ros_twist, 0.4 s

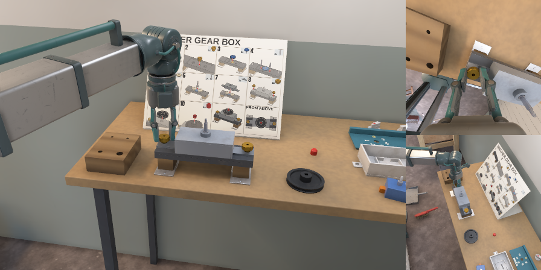R 705 -284 90, 0 0 -100, 39 -92 0, 26. Camera -53 -495 507, 87 13 -47, 16 -99 2

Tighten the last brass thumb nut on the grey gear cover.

twist: {linear: {x: 0.000, y: 0.000, z: 0.000}, angular: {x: 0.00, y: 0.00, z: -0.81}}
gripper: {position: 0.000}
